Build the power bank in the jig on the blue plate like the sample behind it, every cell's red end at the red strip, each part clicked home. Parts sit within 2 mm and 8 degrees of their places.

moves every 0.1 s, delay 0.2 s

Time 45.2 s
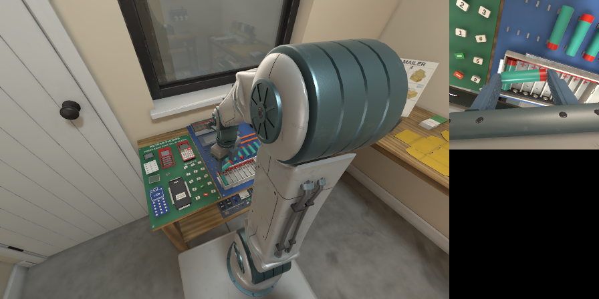C546 R502633351499600500552500585064e521521282

R504506492499450500500
R502507495500456500500
R501505497500468500500
R500504499500479500500
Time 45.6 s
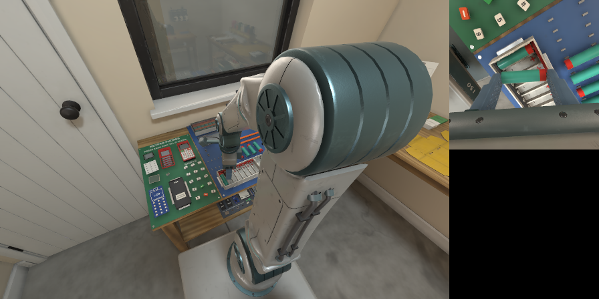C546 R505635347500600500482500598064e522521281

R500502500500490500500
hold
hold
R500499501500500500500
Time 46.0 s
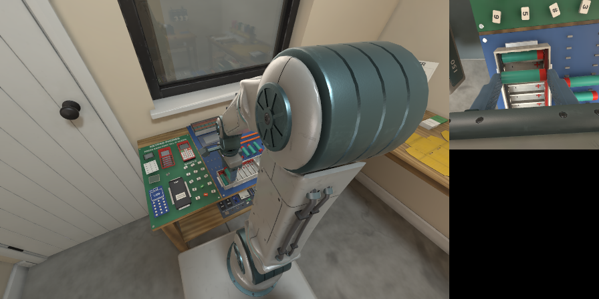C546 R505636347500600500457500590064e522521281

R500500501
R500504500500499500500
R500508500
R500509500
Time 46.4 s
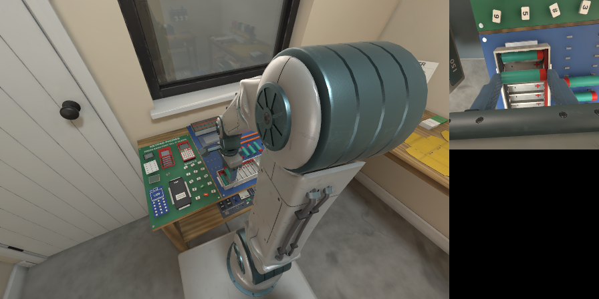C546 R505637347500600500457500590064e522521282

R500508500
R500506500
R500504500500500500510
R500502500500500500507
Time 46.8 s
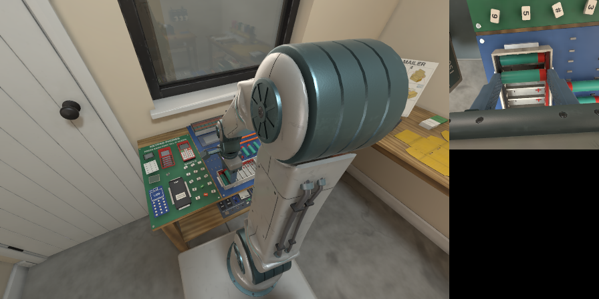C546 R505640347500600500456500590064e521521284

hold
hold
R500500500500500500473
hold
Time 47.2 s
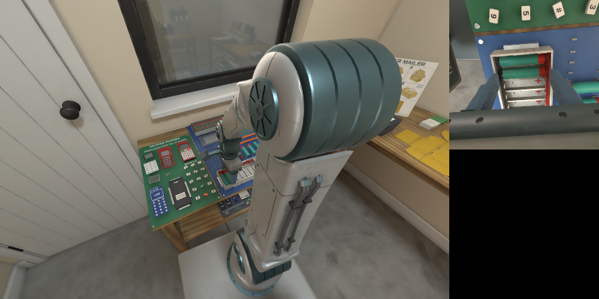C546 R505641347500600500456500590071e521521285

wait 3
R500501500
R500503500
R500506500
R500507500
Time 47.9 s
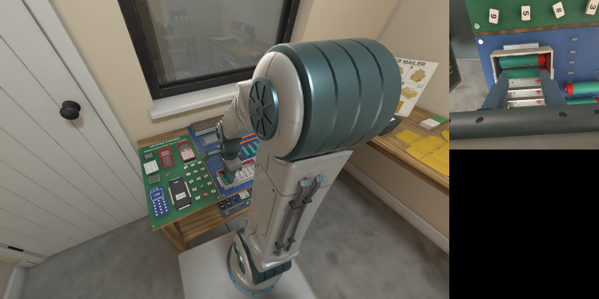C546 R505641347500600500456500590044e520521285

R500506500
R500507500
R500507500500500500500
hold
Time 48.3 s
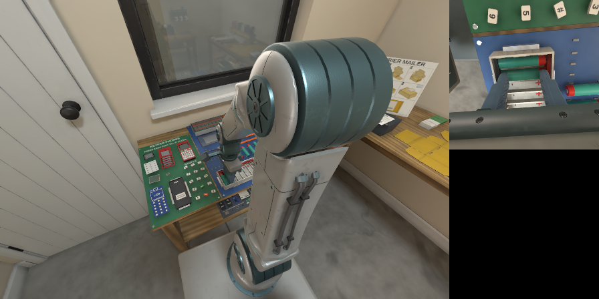C546 R504642347500600500456500590044e520521287

hold
R500499500
R500490502
R499481509
R499477519500500500532
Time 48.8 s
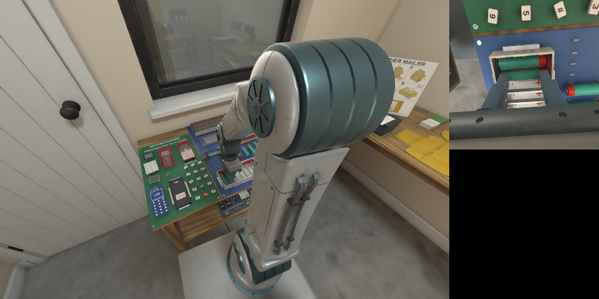C546 R505641347500600500456500590044e521521285

R497482535
R496489546
R495499549
R496505544
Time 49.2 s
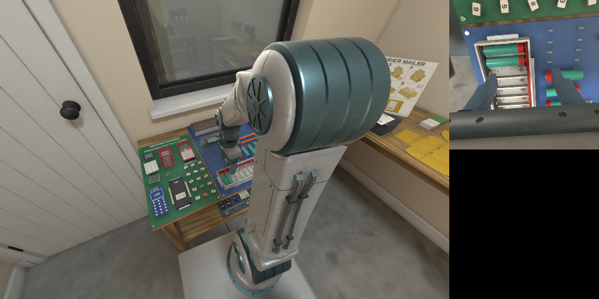C546 R503634360500600500456500590076e519522291

R497510530
R499510515
R500507504
hold
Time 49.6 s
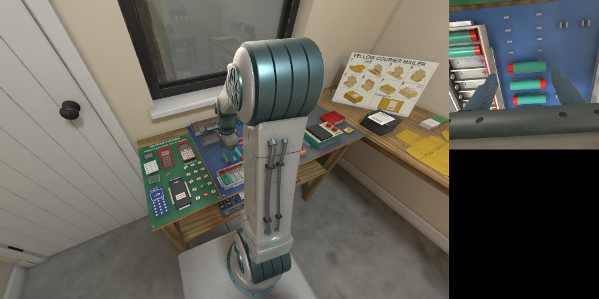C546 R502637373500600499456501590076e516525303

hold
hold
hold
R499506501
R499512501
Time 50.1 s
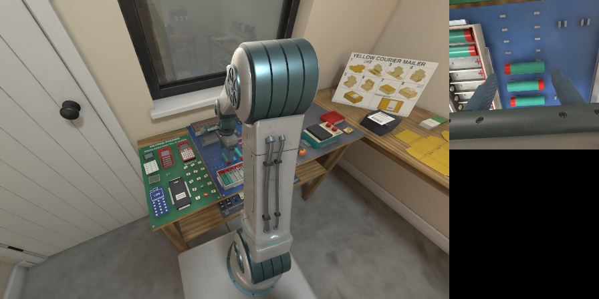C546 R502638373500600500456500590076e516525304

R499514500500501500500
R500512499
R500509500
R500506501
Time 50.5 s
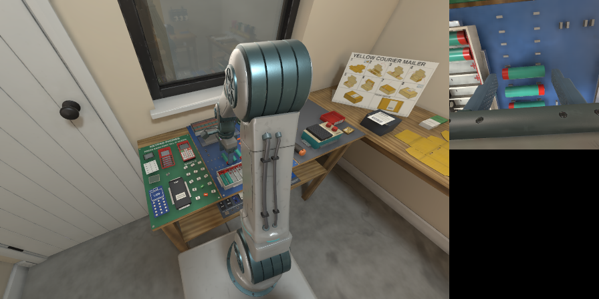C546 R502642373500600500457500590076e515527307

hold
R500501499500500500477
hold
R500500500
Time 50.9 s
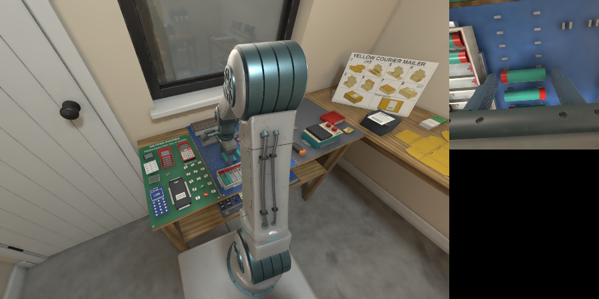C546 R502644373500600500457500590064e514527308

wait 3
R500499500
R500496500
R500492500
R501488499500506500500
R501486498500513500500
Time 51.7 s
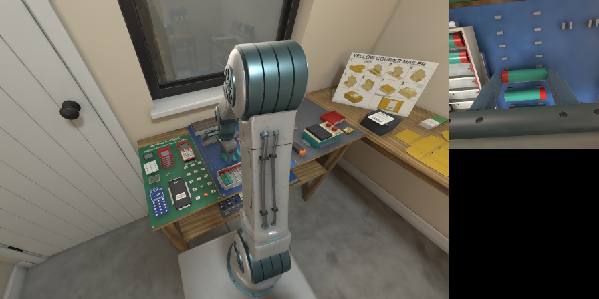C546 R502643373500600500457500590064e515527307

R502485495500526500500
R503486492500537500500
R503487488500546500500
R504489485500551500500
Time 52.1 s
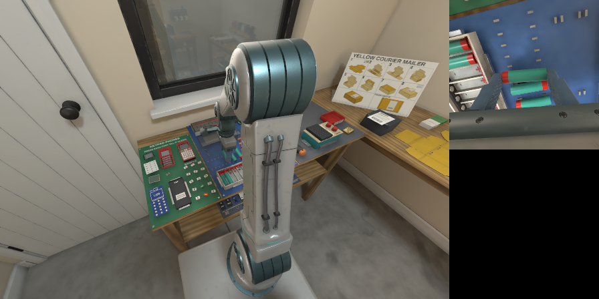C546 R503637371500600500490500600064e515525302

R505491483500553500500
R506493482500553500500
R507496481500553500500
R506497480500553500500
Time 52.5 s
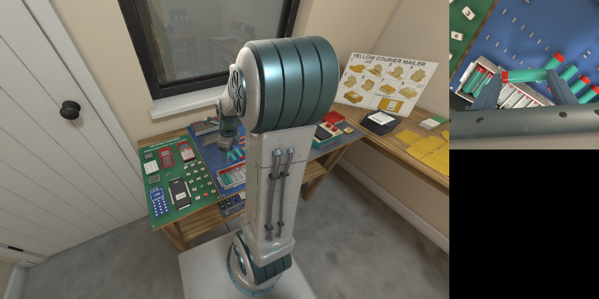C546 R504633366500600501552500585064e517523294

R506499480500554500500
R506500481500554500500
R506502483500553500500
R505503485500553500500
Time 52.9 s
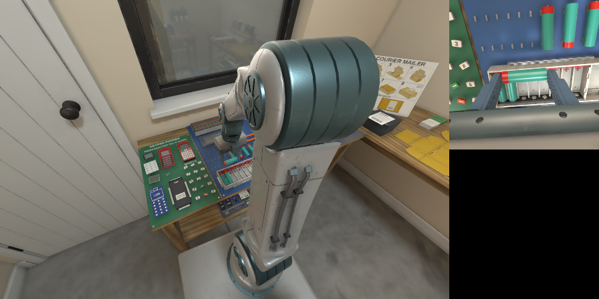C546 R507632358500600501597500525064e521521286

R504504486500553500500
R504505488500553500500
R503506491500550500500
R501507495500544501500
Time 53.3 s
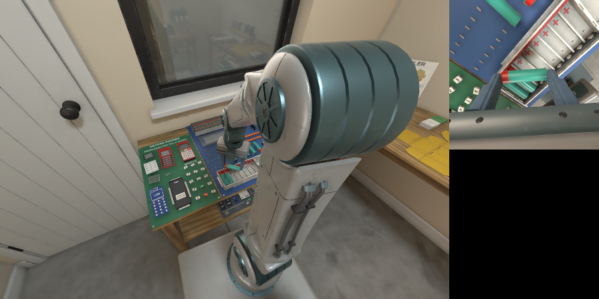C546 R509634351501600500588500452064e523521282

R500505498500532501500
R501503499500521500500
R500502500500510500500
R500501500
